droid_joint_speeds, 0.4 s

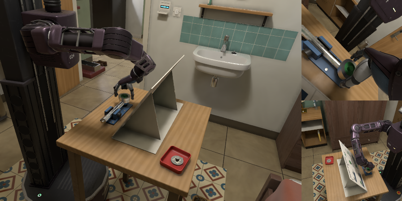R joints 99 14 -124 95 -43 68 66, 357 -2 863, 0 1 -100, -99 15 0, 71, tips 12 -2 104, 20 81 105, 5 81 105, -8 34 52, -18 33 48. Torso joints 633. Base. Camera 541 -871 1356, -5 87 -50, 99 11 9

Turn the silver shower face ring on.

[0.23, -0.63, -0.24, -0.01, -0.35, 0.46, -1.37, 0.12, 0.000, 0.000, 0.000, 0.000, 0.000, 0.000, 0.000, 0.000, 0.000, 0.000, 0.000, 0.005, -0.001, -0.001, 0.003, -0.001, 0.000, 0.000, 0.000]
